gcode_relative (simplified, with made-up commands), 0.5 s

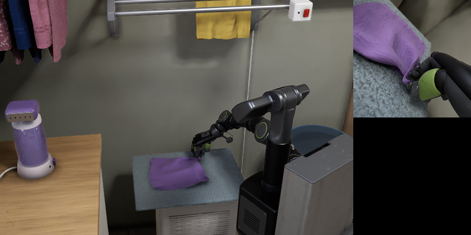R 641 -222 37, 7 4 -100, 59 81 7, 0, tips 16 47 108, 25 60 112, 5 58 111, -12 48 56, -26 45 52. Camera -578 814 1149, 70 -52 -50, -60 -80 -1

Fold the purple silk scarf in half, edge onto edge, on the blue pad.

G91 G1 X-1.7 Y-1.9 Z14.8 A0.0 B0.0 C0.0 S40.4
M100 (thumb) -1.3 -30.0 7.3
M100 (index) 1.1 20.7 1.7
M100 (middle) 0.8 17.4 2.7
M100 (ring) 0.1 -1.4 3.5
M100 (little) 0.0 -1.1 3.6
